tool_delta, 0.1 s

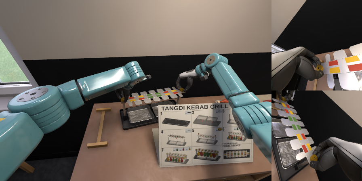R 285 384 541, 0 100 -1, -65 1 76, 20, tips 15 29 124, 24 64 125, 6 63 125. L -68 383 449, 0 100 0, 69 0 -73, 19, tips 15 -29 124, 24 -63 126, 7 -64 125. Base. Head -6 36. Camera 563, 0 59 81, 100 0 0

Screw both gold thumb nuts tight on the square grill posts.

R501501500500500492498t500501500i500499500m500499500 L499500500501500492496t501497499i500502499m500501499 B500500500
